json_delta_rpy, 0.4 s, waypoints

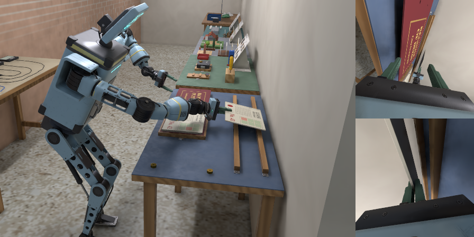R 786 39 87, 93 31 -17, -17 -2 -99, 5. L 413 440 83, 90 -31 -31, 33 0 94, 70. Base. Camera 732 -1765 778, -12 92 -39, 99 14 4

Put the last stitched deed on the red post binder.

{"right": {"position": {"x": -151.4, "y": -18.2, "z": 19.8}, "rotation": {"roll": 0.2, "pitch": -6.1, "yaw": -0.2}, "grip": 0.00}, "left": {"position": {"x": -0.4, "y": -0.3, "z": -0.2}}, "base": {"forward": 0.2, "left": -0.2, "turn_left": 0.0}}
